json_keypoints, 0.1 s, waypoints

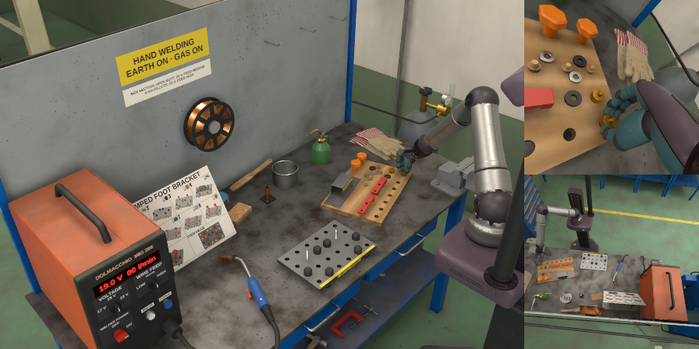R 579 -318 39, 3 -2 -100, 90 -43 4, 15, tips 16 32 123, 23 62 125, 6 63 125, -10 41 57, -21 41 51. Base. Camera -436 1335 1332, 63 -54 -57, -67 -74 -5
{"arm": {"points": [575.2, -316.0, 158.9, 563.3, -310.2, 38.4, 595.2, -325.5, 39.7], "thumb": [15.8, 32.3, 123.4], "index": [23.3, 62.5, 125.3], "middle": [5.6, 63.0, 124.8], "ring": [-9.9, 41.3, 56.9], "little": [-21.5, 41.0, 51.5]}, "base": [0.0, 0.0, 0.000]}

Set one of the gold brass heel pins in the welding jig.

{"arm": {"points": [575.5, -312.6, 203.4, 570.4, -310.1, 83.1, 588.8, -319.0, 83.9], "thumb": [17.7, 53.4, 115.3], "index": [21.5, 50.8, 121.6], "middle": [5.5, 52.3, 120.4], "ring": [-10.1, 43.4, 55.7], "little": [-20.9, 40.5, 51.8]}, "base": [-0.4, -0.1, 0.000]}
